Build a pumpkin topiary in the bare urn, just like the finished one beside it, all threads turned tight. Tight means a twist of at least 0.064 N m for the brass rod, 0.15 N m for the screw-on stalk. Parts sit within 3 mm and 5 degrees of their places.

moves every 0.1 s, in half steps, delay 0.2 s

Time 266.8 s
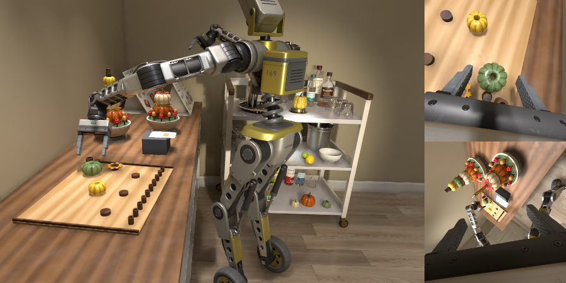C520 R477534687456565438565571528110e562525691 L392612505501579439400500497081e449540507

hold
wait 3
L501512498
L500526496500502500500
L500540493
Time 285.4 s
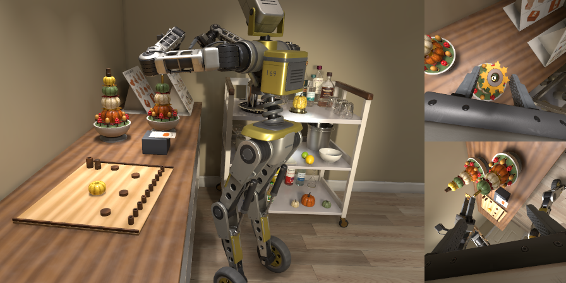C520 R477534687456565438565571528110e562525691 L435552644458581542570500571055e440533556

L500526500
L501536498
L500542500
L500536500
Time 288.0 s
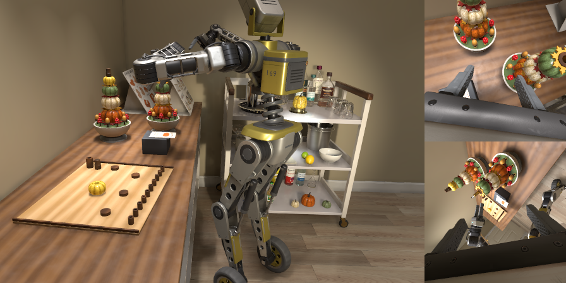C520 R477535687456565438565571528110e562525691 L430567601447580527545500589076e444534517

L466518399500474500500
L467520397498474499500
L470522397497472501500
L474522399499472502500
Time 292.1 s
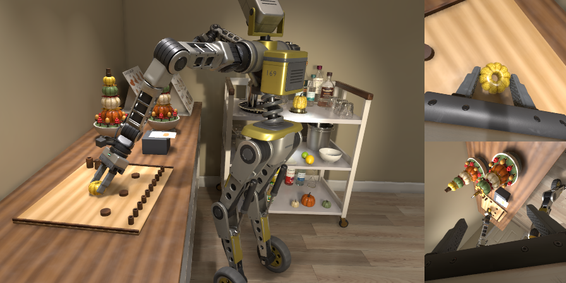C520 R477534687456565438565571528110e562525691 L408625470452579462438500579052e469519482

hold
L501488503
L500474507500504500500
L499466525500514500500
L498462547500524500500
L498458571500528500500
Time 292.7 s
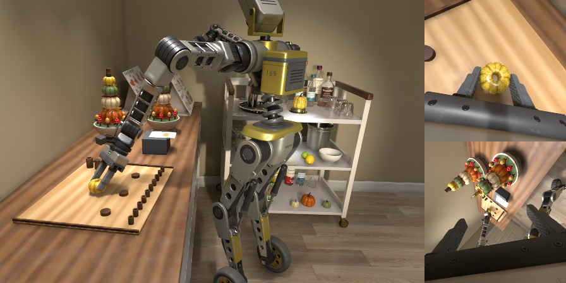C520 R477534687456565438565571528110e562525691 L408621471451579464440500580052e472516481

L500452588500528500500
L499452597500526500500
L498454598500522500500
L500456599500518500500
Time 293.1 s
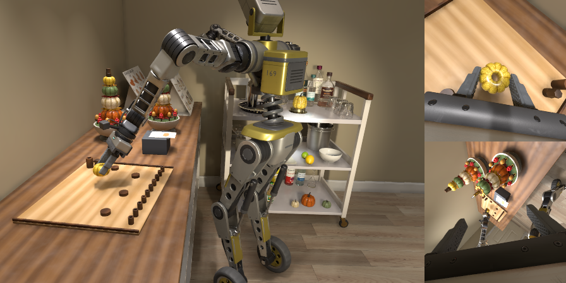C520 R477534687456565438565571528110e562525691 L408612488444579474458500591052e477511479

L501454598500516500500
L501456598500518500500
L500458599500520500500
L501458600500522500500
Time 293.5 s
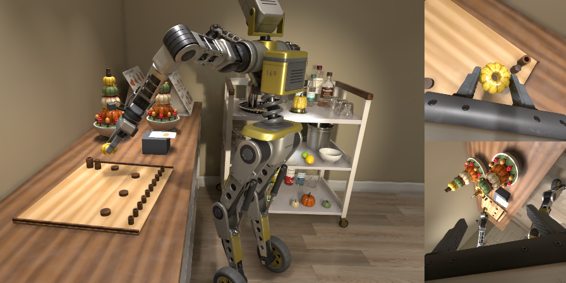C520 R477534687456565438565571528110e562525691 L408601509441579482471500596052e476510479

L503456601502524501500
L504456600502526501500
L507456599500526500500
L509456600500526500500
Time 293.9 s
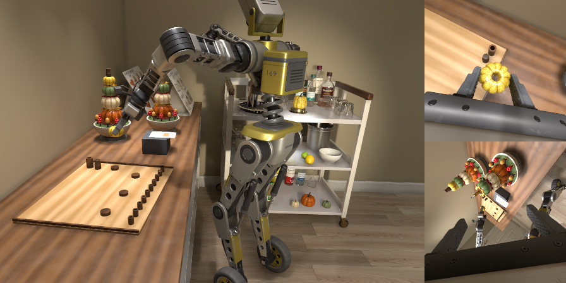C520 R477534687456565438565571528110e562525691 L409592532439579493489500599052e472512481

L510458601500526500500
L511458599500526500500
L514456599500526500500
L517456598500526500500
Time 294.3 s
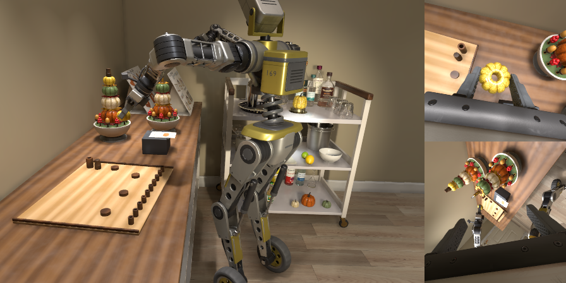C520 R477534687456565438565571528110e562525691 L411582554439579505509500600052e464518486

L519456599502526501500
L519456599503526499500
L521456598501528498500
L524456597500526500500e453518565
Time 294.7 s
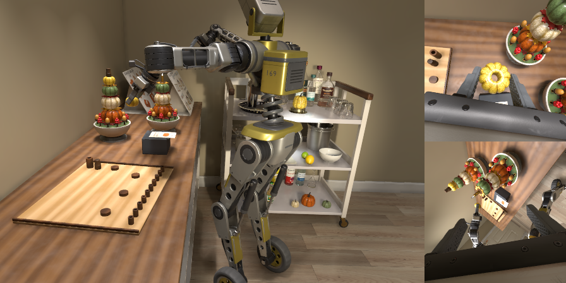C520 R477534687456565438565571528110e562525691 L415572576441579517528500596052e454525496

L525458596500526500500e457516574
L527456597500524500500e458510580
L528458595500520500500e462510589
L528456595502518501500e468506590
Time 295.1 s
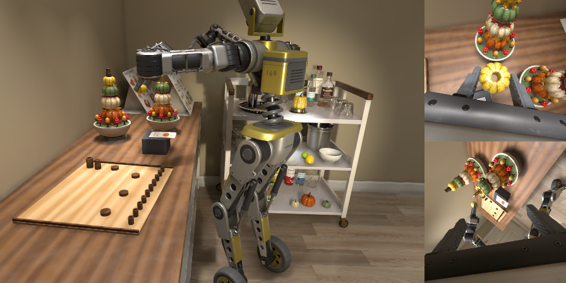C520 R477534687456565438565571528110e562525691 L420563597447580529547500588052e445529512

L531458594502518501500e474502592
L531458594502518501500e480494593
L530458596500518500500e486488591
L530460596500522500500
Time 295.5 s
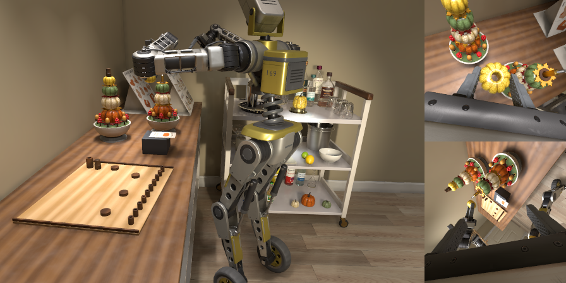C520 R477535687456565438565571528110e562525691 L427553618451579536559500581052e439529533

L530464592500526500500
L523474571502528501500
L517484550502524501500
L510494527502518501500
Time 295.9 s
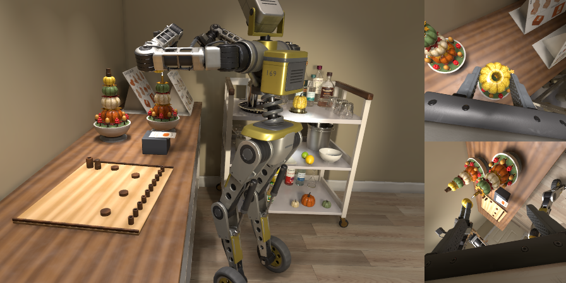C520 R477535687456565438565571528110e562525691 L433545639458579544573500569052e438526550

L505498512501512498500
L501502503
hold
hold
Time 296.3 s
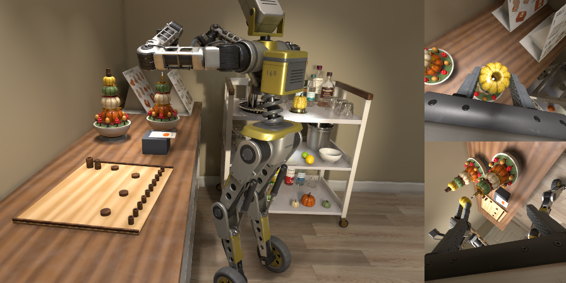C520 R477534687456565438565571528110e562525691 L435543644464579550580499559052e438526552

L500500500
L500502500
L500514500
L502528501
L502534501
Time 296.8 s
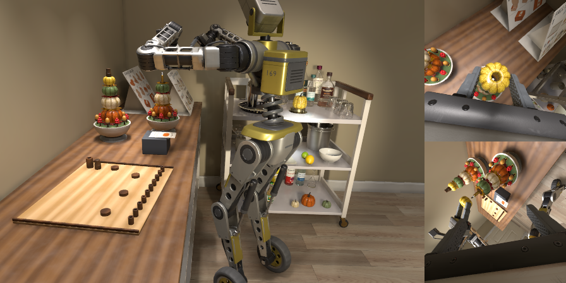C520 R477534687456565438565571528110e562525691 L435545644464579549580499560052e438527552

L500538500
L501540498
L501542498
L500536500
